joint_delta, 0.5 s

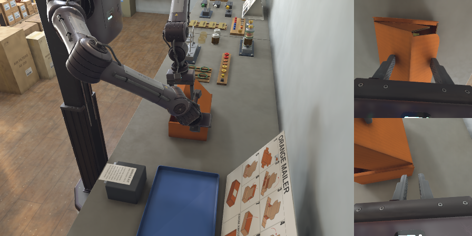R joints 79 53 -117 85 -19 24 41, 543 -176 138, 20 67 -72, 98 -11 17, 21. L joints 96 -3 -118 88 -62 1 92, 438 -58 176, 10 1 -99, -99 -2 -10, 70. Torso joints 946. Base. Camera 622 -1048 851, -16 77 -62, 98 21 1

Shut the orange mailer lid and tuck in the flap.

R496499502496505502499479 L499502498500506498493499 B500500500
